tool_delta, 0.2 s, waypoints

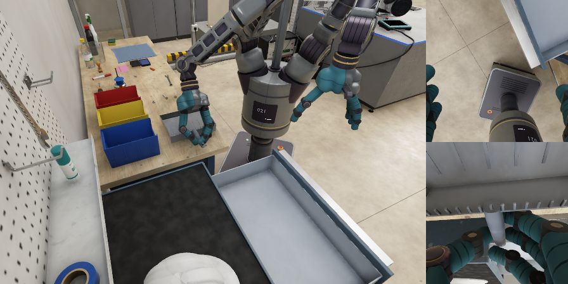R -65 773 894, 16 84 -52, 95 1 31, 16, tips 0 -20 232, 37 10 234, 0 24 234, -37 -4 228. L 465 605 836, 0 100 0, -100 0 7, 202, tips 0 120 232, 37 -117 234, 0 -117 234, -37 -117 234. Camera 1741, 0 66 75, 100 0 0

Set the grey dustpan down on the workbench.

R508497500499496500485t500521491i500492496m500473489r500501500 L500500500500500500500
